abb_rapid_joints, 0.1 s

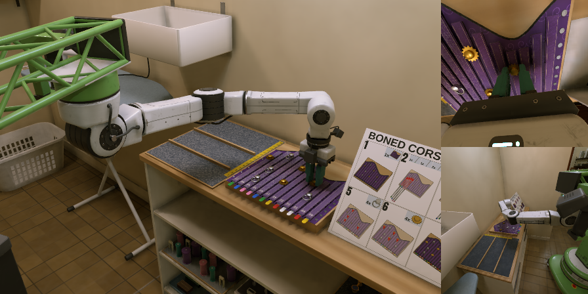R joints 17 81 83 63 -79 -92 123, 706 -472 59, 0 0 -100, -37 -93 0, 22. Torso joints 327. Base. Camera -361 -617 752, 81 34 -48, 38 -93 -3
MoveAbsJ [17.1,81.4,82.8,62.7,-79.1,-92.5,122.8], vmax, fine, tool0;
g_MoveTo 22.4;
Set_torso [327.0];
Set_base [0.0,0.0,0.0];

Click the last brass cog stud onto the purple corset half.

MoveAbsJ [16.6,82.6,82.5,64.0,-80.0,-93.3,122.0], vmax, fine, tool0;
